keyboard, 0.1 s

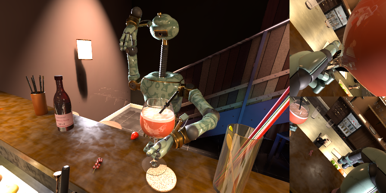R -76 -10 710, 0 100 0, -39 0 -92, 81, tips 13 -10 103, 18 89 104, 3 90 105. L -6 278 368, -98 -18 11, 18 -46 87, 0, tips 54 -81 66, 19 -37 51, 4 -38 45. Camera 388, 1 31 95, 100 -5 0

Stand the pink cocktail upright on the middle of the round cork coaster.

L> d7 f4 s3
